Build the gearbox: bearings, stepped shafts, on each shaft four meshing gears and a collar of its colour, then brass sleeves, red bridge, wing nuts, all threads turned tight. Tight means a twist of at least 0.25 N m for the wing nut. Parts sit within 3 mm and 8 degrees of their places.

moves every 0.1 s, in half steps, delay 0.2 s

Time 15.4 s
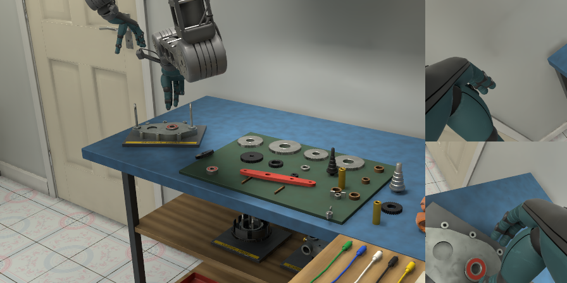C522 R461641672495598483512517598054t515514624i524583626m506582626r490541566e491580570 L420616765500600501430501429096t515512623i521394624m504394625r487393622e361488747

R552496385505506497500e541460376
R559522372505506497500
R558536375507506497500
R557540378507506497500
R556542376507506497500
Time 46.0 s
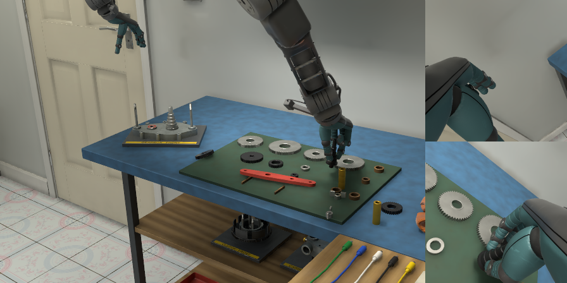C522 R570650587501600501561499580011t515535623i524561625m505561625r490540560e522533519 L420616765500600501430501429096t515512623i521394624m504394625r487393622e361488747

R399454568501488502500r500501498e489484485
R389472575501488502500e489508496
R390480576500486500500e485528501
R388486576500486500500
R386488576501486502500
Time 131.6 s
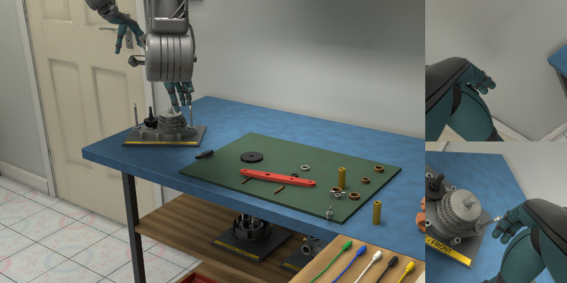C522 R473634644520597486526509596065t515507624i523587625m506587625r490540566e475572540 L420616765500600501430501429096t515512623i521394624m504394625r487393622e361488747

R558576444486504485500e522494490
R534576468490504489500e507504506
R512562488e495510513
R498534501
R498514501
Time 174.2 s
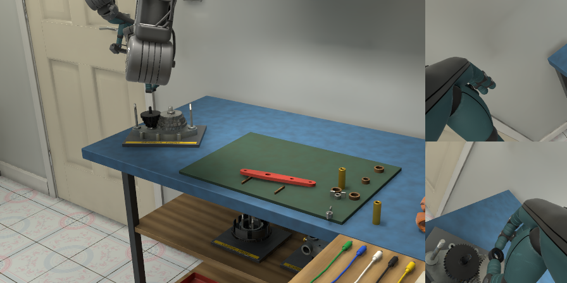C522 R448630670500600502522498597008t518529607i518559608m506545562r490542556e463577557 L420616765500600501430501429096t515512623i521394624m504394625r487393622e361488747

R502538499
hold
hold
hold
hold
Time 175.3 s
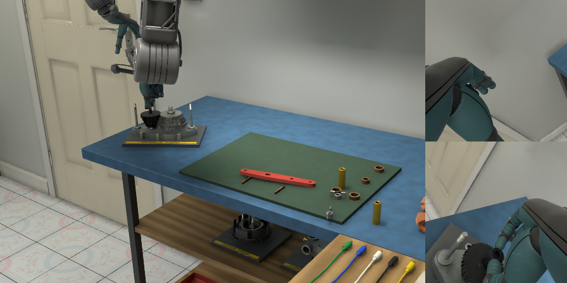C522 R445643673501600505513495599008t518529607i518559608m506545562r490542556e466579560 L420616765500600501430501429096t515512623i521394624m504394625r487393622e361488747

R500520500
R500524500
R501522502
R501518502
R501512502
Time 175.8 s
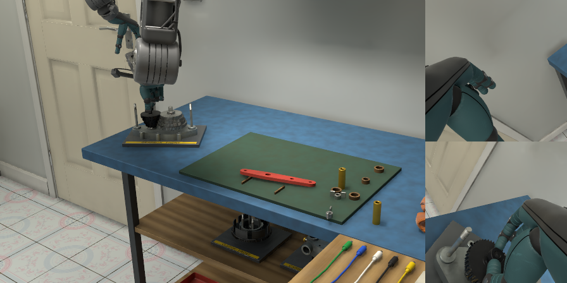C522 R445647674501600505513494599008t518529607i518559608m506545562r490542556e466579561 L420616765500600501430501429096t515512623i521394624m504394625r487393622e361488747

hold
hold
Rt499501499i501495497r500501500
Ri500498499r500501500
Rt500499500i500501500r500499500
Rt500497500i500503500r500499500
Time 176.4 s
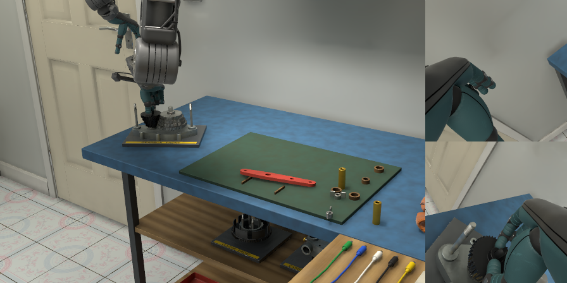C522 R445649674501600506513494599008t518529606i518559608m506545562r490542556e465579562 L420616765500600501430501429096t515512623i521394624m504394625r487393622e361488747

Rt500494501i500505500
Rt499490501i499513499m500499505r500499504
Rt499491502i499509500m500499506r500498506
Rt499493500m500501507r500498508
Rt499496500i499500500m500500506
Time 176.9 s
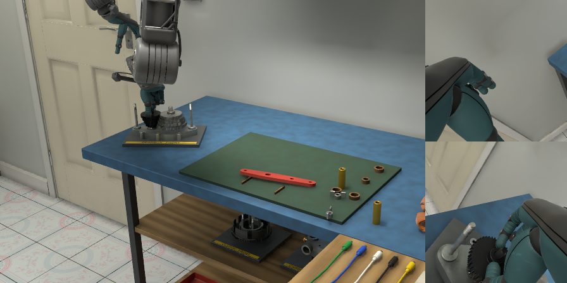C522 R446649674501600506513494599016t517524606i518565608m506544563r490542557e466579562 L420616765500600501430501429096t515512623i521394624m504394625r487393622e361488747

Rt499500499i499499499m500500506r500500504
R499498498t500505499i500496498m500499502r500501501
R499476498t501506499i501495498m500500497r500500497
R500450500m500500497r500500497
R500428500t500504500i500498500m500500497r500500497
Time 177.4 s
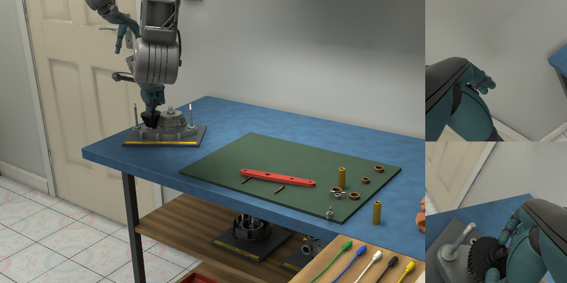C522 R445649674501600505513495599022t516519606i517569607m506544573r490540565e465579562 L420616765500600501430501429096t515512623i521394624m504394625r487393622e361488747

R500424500t500500501i499504502m500500504r500500503e506498488
R497430499i499505502r500500504
R500446500m500500504
R500470500
R500488500
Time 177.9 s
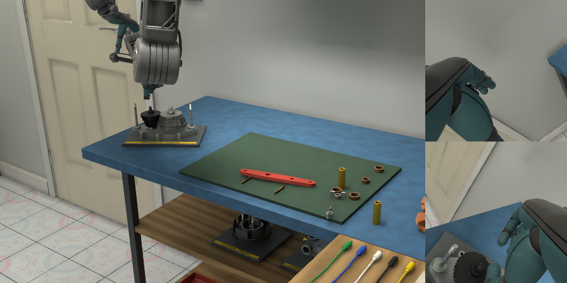C522 R446633674501600506513494599017t517524606i517569608m506544573r490540565e466578559 L420616765500600501430501429096t515512623i521394624m504394625r487393622e361488747

hold
hold
hold
Rt500499501i500501502m500500501
Rt501495509i500508511m499501510
Rt502486516i502521517m498513534
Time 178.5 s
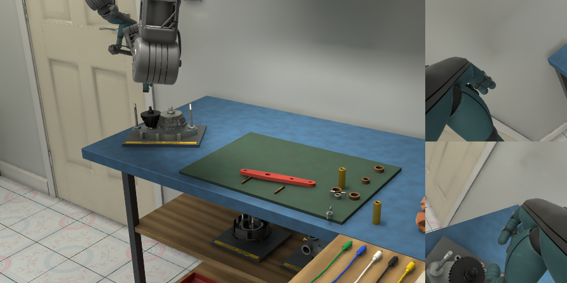C522 R445629674501600506513494599018t517523606i517570608m506544574r490540566e466578559 L420616765500600501430501429096t515512623i521394624m504394625r487393622e361488747

Rt500475516i506531513m499543547
Rt497471508i504526504m501557538
Rt498479501i505513499m502550517
Rt498489498m501521502
Rm500509499
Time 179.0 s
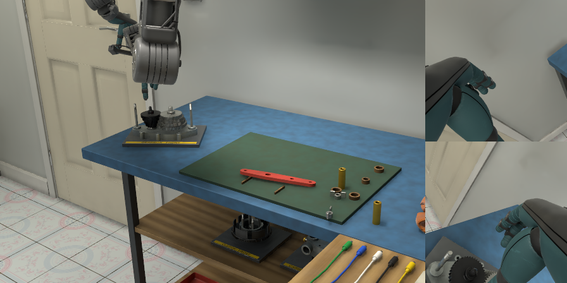C522 R445629674501600506513494599087t516495625i521604625m505590625r490540566e466578559 L420616765500600501430501429096t515512623i521394624m504394625r487393622e361488747

hold
hold
R520494482500506500500t500508501i500494501m500494500
R546488461500512500500t500518501i500484501m500487500
R574492436500520500500t500517501m500487500
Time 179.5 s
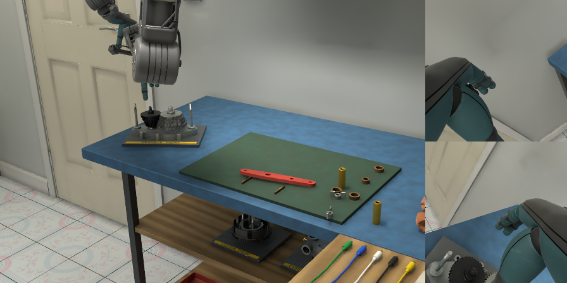C522 R446629674501600506513494599096t515488623i523605624m506605625r490540566e466578559 L420616765500600501430501429096t515512623i521394624m504394625r487393622e361488747

R587500423500524500500t500514500i500488500m500487500
R597508414498526501500t500514500i500488500m500488500
R598510413498526501500t500514500i500487500m500488500e537464420
R599510415497526499500t500513500i500488500m500488500e540460426
R599512415499526498500t500504500i500490500m500488500e537456429
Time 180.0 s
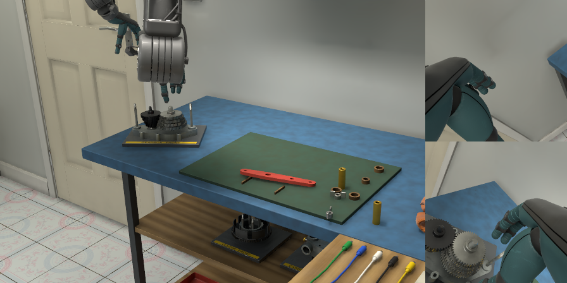C522 R465629656501600505531495595057t515512624i523583625m506585625r490540566e470573543 L420616765500600501430501429096t515512623i521394624m504394625r487393622e361488747

R598512413499526498500t500502500i500495500m500495500
R598512413498526501500t500501500i500496500m500495500
R598512413498526501500t500502500
R601512414497526499500t500501500m500499500
R598512413497526499500t500506499i500496499m500497499r500500498
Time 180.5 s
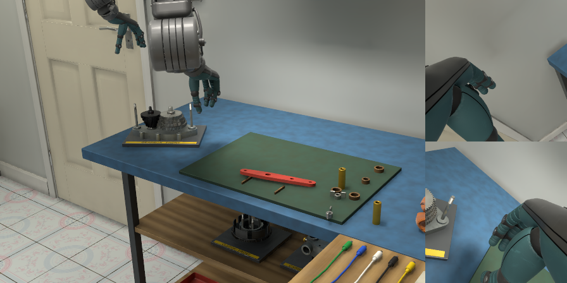C522 R490631634501600503552496586036t515521624i523571625m506572625r490540566e480562525 L420616765500600501430501429096t515512623i521394624m504394625r487393622e361488747

R599510415500526500500t500501500i500499500m500499500r499500500e533446458
R598512413500526500500t500505500i500498500m500497500r500500499e535446461
R600512413497526499500t500498501i500502501m500501501r500500501
R598512413497528499500
R599510415498526501500t500498500
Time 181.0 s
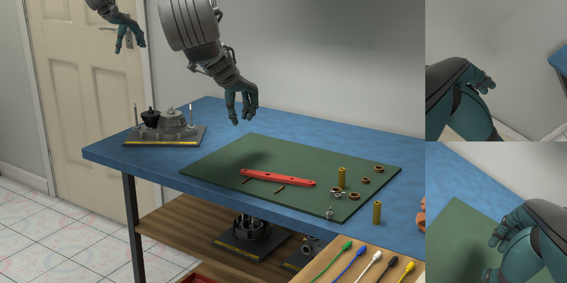C522 R516634612501600502570497572029t515525624i523569625m506569625r490540565e488548513 L420616765500600501430501429096t515512623i521394624m504394625r487393622e361488747

R598512413498526501500
R601510414498526501500e524462486
R599512415500526500500e523468489
R599510415500526500500e525472492
R598512413498526501500e522478496
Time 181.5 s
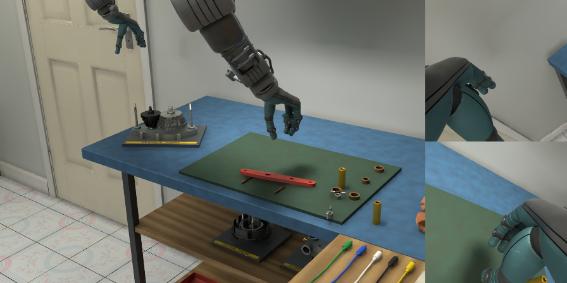C522 R540637591500600501584499554032t515523624i523570626m506571625r490540566e494537507 L420616765500600501430501429096t515512623i521394624m504394625r487393622e361488747

R598510413498526501500e524482500
R597512416497526499500e526488503
R591514421499526498500e528494507
R566526442500520500500e517512512
R536536468500512500500
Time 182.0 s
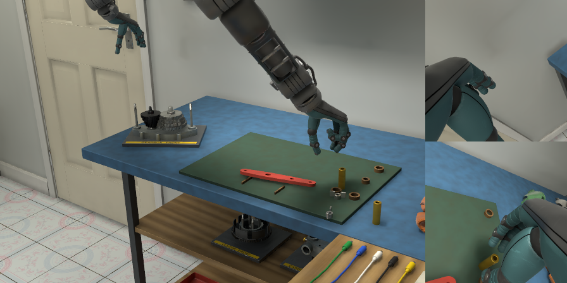C522 R565640569500600500594500534032t515523624i523570626m506571625r490540566e501531506 L420616765500600501430501429096t515512623i521394624m504394625r487393622e361488747

R511528490
R502512499
hold
hold
hold
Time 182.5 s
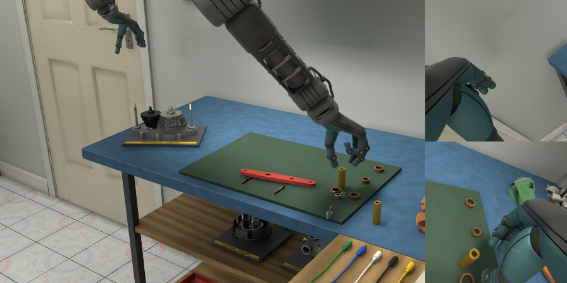C522 R572646563500600500596500527032t515523624i523570626m506571625r490540566e503535509 L420616765500600501430501429096t515512623i521394624m504394625r487393622e361488747

hold
R500510518499500503500
R498520534
R499528531
R498532514
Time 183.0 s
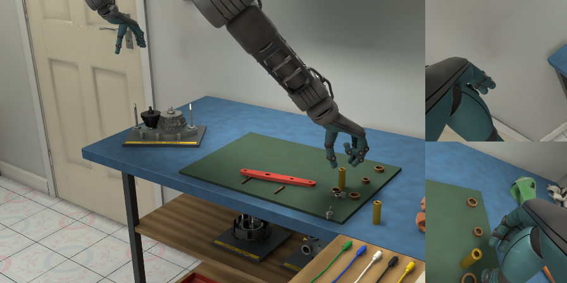C522 R572647565499600500596501527032t515523624i523570626m506571625r490540566e503536509 L420616765500600501430501429096t515512623i521394624m504394625r487393622e361488747

R499532503
R501528502
R500518500500502500500
hold
hold
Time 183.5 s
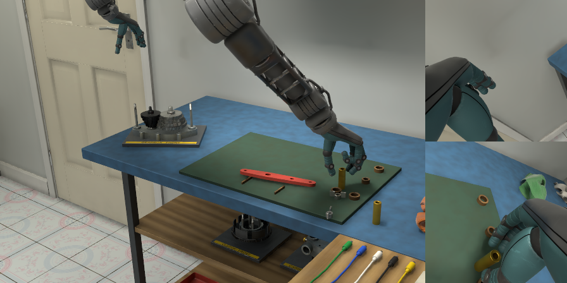C522 R572654568499600500596501527032t515523624i523570626m506571625r490540566e502544514 L420616765500600501430501429096t515512623i521394624m504394625r487393622e361488747

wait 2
R502502499t500505500i500494500m500495500
R502504499
R502504499i500493500m500495500
Rt500504500i500493500m500495500
Rt500504500i500494500m500495500
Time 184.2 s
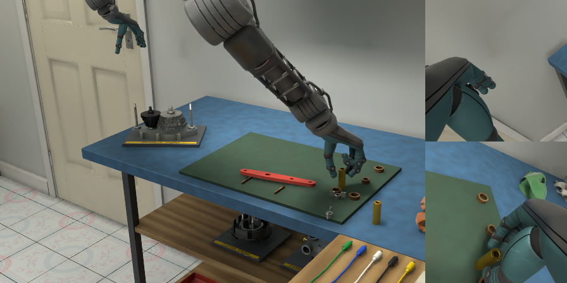C522 R572655568499600500597501526024t515527624i523565626m506567626r490540566e502545515 L420616765500600501430501429096t515512623i521394624m504394625r487393622e361488747

Ri500493499m500495499
Rt500504500i500493499m501494499
Rt500499500i500498500
Rm500496501
Rm500496501
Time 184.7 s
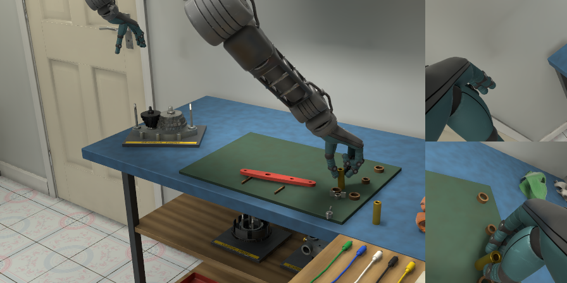C522 R572655568499600500597501526012t515531625i524557626m506559625r490540566e502545515 L420616765500600501430501429096t515512623i521394624m504394625r487393622e361488747

Rm500495500
Rm500494499
Rt501509498i499494498m499497498r500500499
Rt501516496i499492497m499496497r500500497
Rt501514497i499493498m500498498
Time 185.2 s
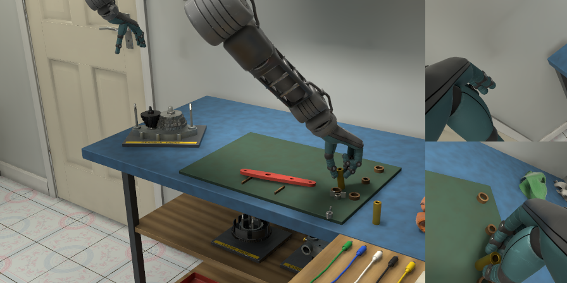C522 R572655568499600500597501526011t515529625i524557626m507553626r490540566e502545515 L420616765500600501430501429096t515512623i521394624m504394625r487393622e361488747

Rt501514496i499492497m500496498r500500497
Rm500495497r500500497
hold
Rr500500497
hold
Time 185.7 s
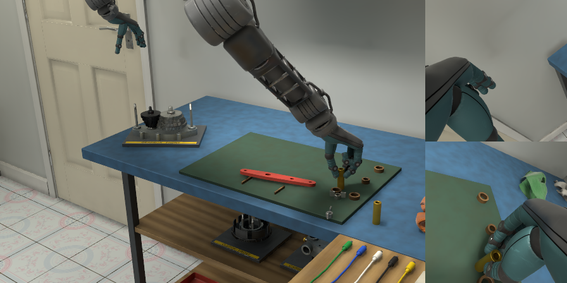C522 R572655568499600500597501526007t515533624i525556626m506554625r490540561e502545515 L420616765500600501430501429096t515512623i521394624m504394625r487393622e361488747

Rr500501497
hold
R501494502
R499468503500496500500r500501498
R492440506500492500500
R464428526500484500500
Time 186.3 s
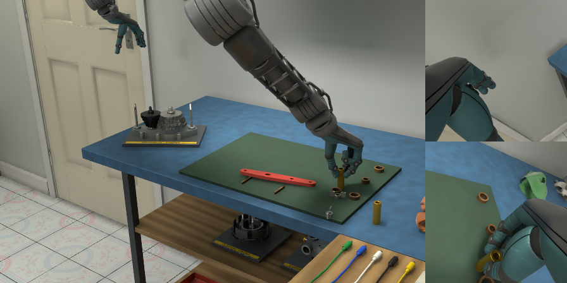C522 R572655568499600500597501526007t515533624i525556626m506554625r490541558e502545515 L420616765500600501430501429096t515512623i521394624m504394625r487393622e361488747

R428436554500476500500i497491497r500501499e504444471
R403456575500470500500t501515495i497490496m499493497r500501500
R396470580500468500500t501517494i497489495
R395480581500470500500t501518494i497488495m499492496
R393482582500470500500
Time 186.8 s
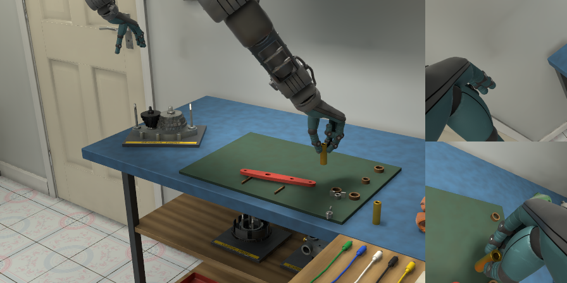C522 R560640577500600499591501541007t515533624i524556626m506554625r490543555e503533508 L420616765500600501430501429096t515512623i521394624m504394625r487393622e361488747

R393482582501470502500e491516504
R393482582501468502500e495520509
R395482581500468500500e491528513
R393482582500468500500
R393482582501470502500
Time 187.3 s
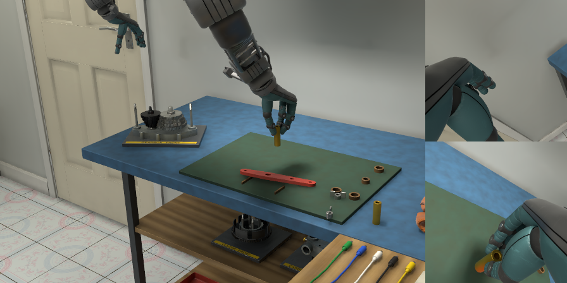C522 R533636598500600499577501563007t515533624i524556625m505554625r490543556e499536508 L420616765500600501430501429096t515512623i521394624m504394625r487393622e361488747

R395482581501470502500
R393482582501470502500
R393482582500468500500
R393482582500468500500
R393480582501470502500e475560550
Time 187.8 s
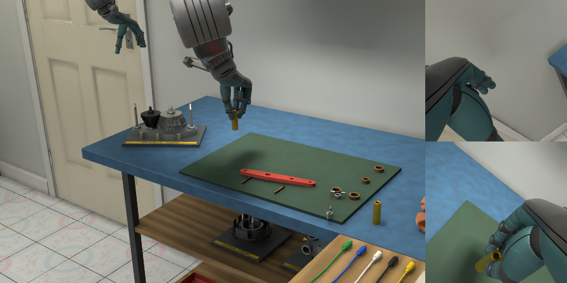C522 R506631618500600499558501582007t515533624i524556625m505554625r490543556e493548514 L420616765500600501430501429096t515512623i521394624m504394625r487393622e361488747

R393480582501470502500
R395482581501470502500
R395482581501468502500
R393482582501468502500
R393480582501470502500
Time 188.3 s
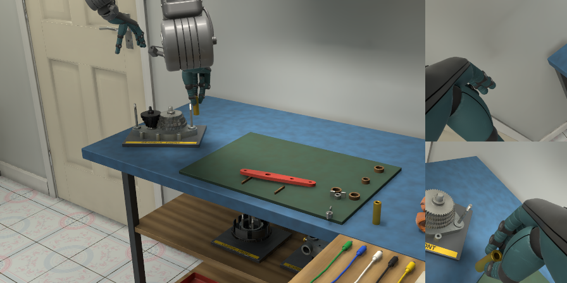C522 R480626639500600499534501594007t515533624i524556625m505554625r490543556e485563527 L420616765500600501430501429096t515512623i521394624m504394625r487393622e361488747

R392482580500470500500
R395482581500470500500
R395482581501468502500e470534596
R396488580501470502500e473528597
R405500574501472502500
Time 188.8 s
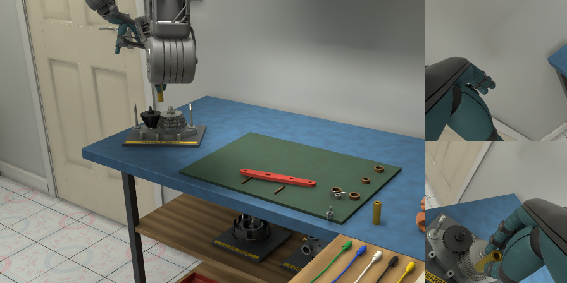C522 R453622660501600500508500600007t515533624i524556625m505554625r490543556e474576548 L420616765500600501430501429096t515512623i521394624m504394625r487393622e361488747

R435524549501480502500
R469542524501488502500m500493497
R495536503
R500516500500498500500
hold
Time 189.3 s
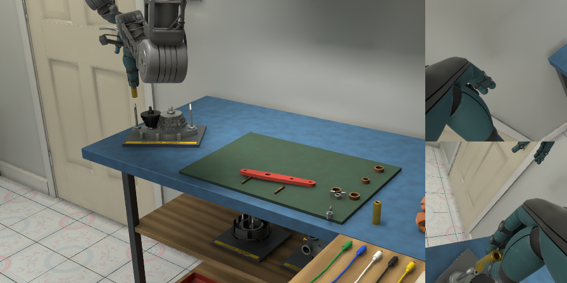C522 R433624675501600500487500599007t515533624i524556625m505554625r490543556e469580566 L420616765500600501430501429096t515512623i521394624m504394625r487393622e361488747

R502500499
hold
hold
R497502499
R497504499
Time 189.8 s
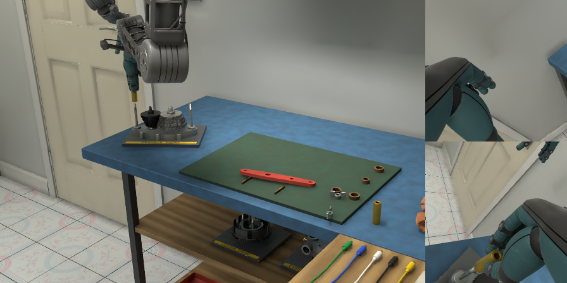C522 R433626675501600500486500599007t515533624i524556625m506554625r490543556e470580566 L420616765500600501430501429096t515512623i521394624m504394625r487393622e361488747

R497504499
R498502501
R498506501
R499512498
R502520499
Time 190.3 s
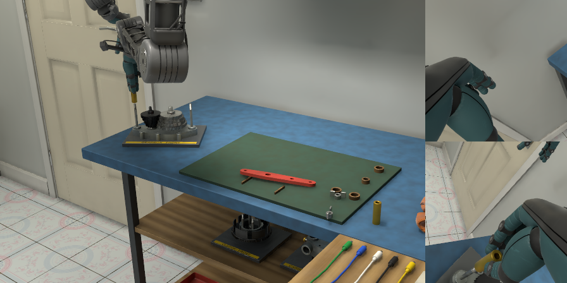C522 R433627675501600500487500599007t515533624i524556625m506554625r490543556e469580566 L420616765500600501430501429096t515512623i521394624m504394625r487393622e361488747

R502526499
R500534500
R498542501
R500548500
R500548500
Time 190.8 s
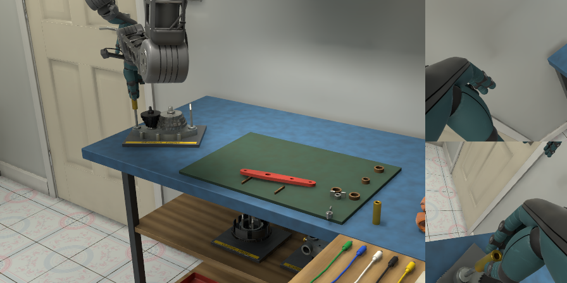C522 R433634674501600500486500599007t515533624i524556625m506554625r490543556e470580566 L420616765500600501430501429096t515512623i521394624m504394625r487393622e361488747

R500546500
R498540501
R500532500
R500522500
R500512500
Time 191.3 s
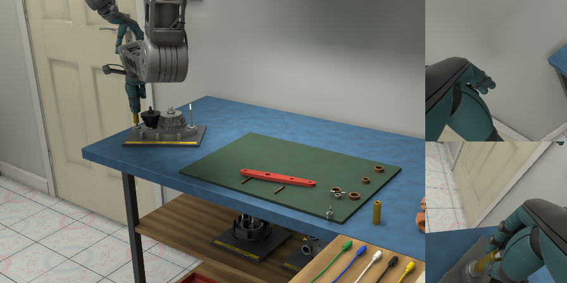C522 R433645675501600500486500599007t515533624i524556625m506554625r490543556e469580567 L420616765500600501430501429096t515512623i521394624m504394625r487393622e361488747

hold
Rt500518494i497487495m500494497
hold
hold
Rt501509497i499494497m500497498
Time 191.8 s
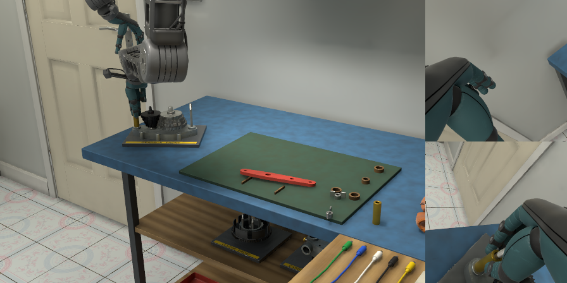C522 R433647675500600500486500599007t514533624i523556626m506554625r490543556e469580568 L420616765500600501430501429096t515512623i521394624m504394625r487393622e361488747

Rt501500500i501500500m500499500
Rt501498500i500502500m500502500
Rt500496500i500504500m500504500
Rt500490500i501512500m500515500r500499502
Rt500488500i500515499m500518499r500499505
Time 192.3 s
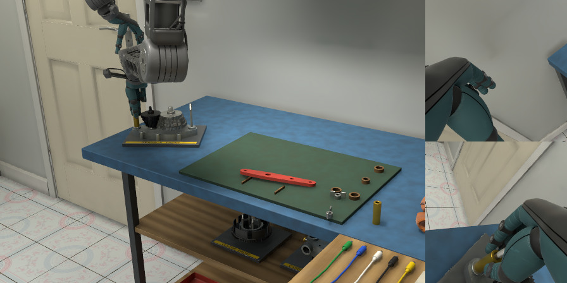C522 R433647675500600500486500599011t515531624i524558626m506555625r490543556e469580568 L420616765500600501430501429096t515512623i521394624m504394625r487393622e361488747

Rt501494500i500510500m500512500r500499505
Rt500499500m500504500r500499505
Rt500502500r500499505
Ri500499500r500499504
Rr500499503
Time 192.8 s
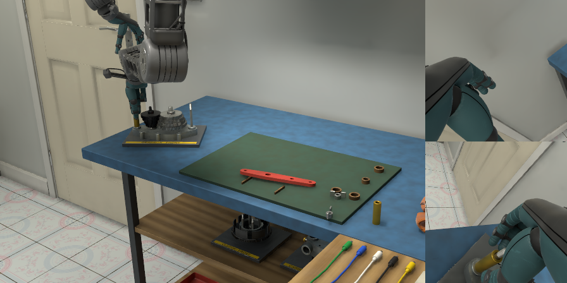C522 R433647675500600500486500599035t515522624i524572625m506572625r490541562e469580568 L420616765500600501430501429096t515512623i521394624m504394625r487393622e361488747

hold
R500484500
R500456500
R509430491500508500500
R524416475499520498500e491492458
R548430451499532498500e493486435
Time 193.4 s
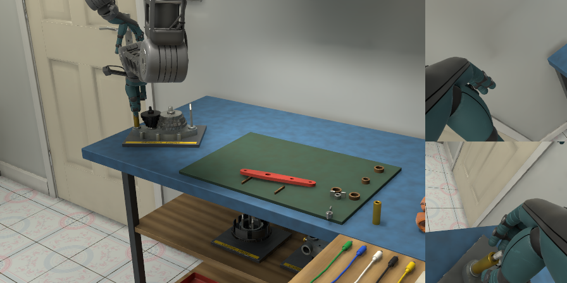C522 R433645675500600500487500599033t515523624i524571625m506571625r490540566e469580567 L420616765500600501430501429096t515512623i521394624m504394625r487393622e361488747

R572458428500538500500
R589486411500542500500
R594502404499542498500
R592508405499542498500
R594512404499542498500
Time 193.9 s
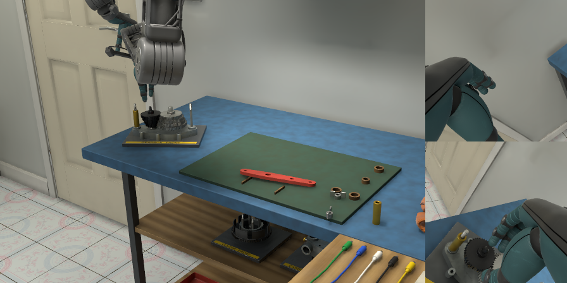C522 R446630661500600500513500599033t515523624i524571625m506571625r490540566e469576550 L420616765500600501430501429096t515512623i521394624m504394625r487393622e361488747

R594512404499542498500e515450415
R594512404501542497500e519448423
R595510406502542499500
R593510407500542500500
R593510407499542498500
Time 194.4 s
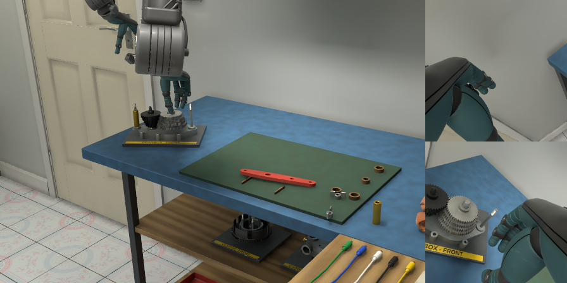C522 R469632637500600500547500588033t515523624i524571625m506571625r490540566e472564528 L420616765500600501430501429096t515512623i521394624m504394625r487393622e361488747

R593510407499542498500
R592510405499542498500e519446456
R592510405499542498500e521448461
R592510405499542498500
R592510405500542500500
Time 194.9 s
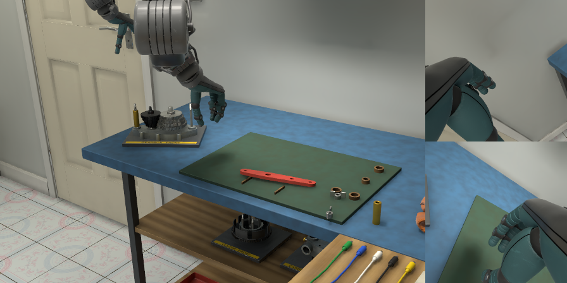C522 R493635614500600500576500565033t515523624i524571625m506571625r490540566e476550513 L420616765500600501430501429096t515512623i521394624m504394625r487393622e361488747

R593510407500542500500
R593510407499542498500e513464481
R590510406499542498500e515470486
R592510405499542498500
R593510407497542499500
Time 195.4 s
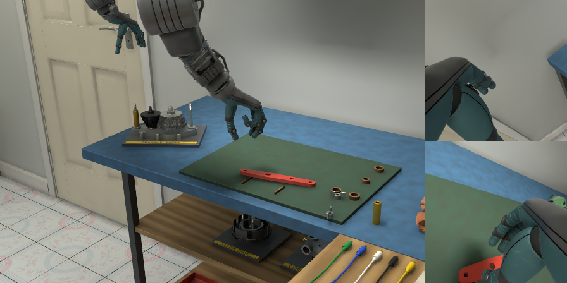C522 R516637590500600500594500534033t515523624i524571625m506571625r490540566e480538506 L420616765500600501430501429096t515512623i521394624m504394625r487393622e361488747

R593510407498542501500e511486495
R593510407500542500500e516488497
R592508405499540498500e517492499
R590508406499540498500e516500501
R593510407499542498500e522506505
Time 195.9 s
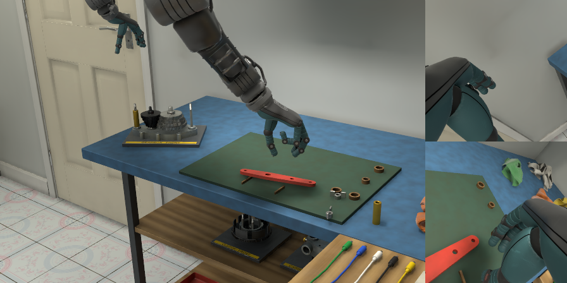C522 R540640566499600500600501498033t515523624i524571625m506571625r490540566e484533504 L420616765500600501430501429096t515512623i521394624m504394625r487393622e361488747

R595510406500542500500e526510508
R593508407500542500500e529512510
R591508408500542500500e533514513
R590510409497540499500e539518517
R575516425497534499500e534526521
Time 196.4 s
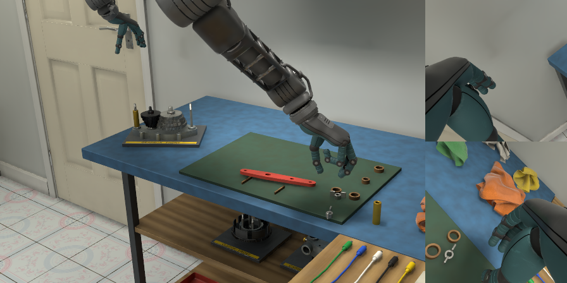C522 R563642542500600501593501463033t515523624i524571625m506571625r490540566e489534505 L420616765500600501430501429096t515512623i521394624m504394625r487393622e361488747

R548528451500524500500
R522530476500514500500
hold
hold
hold
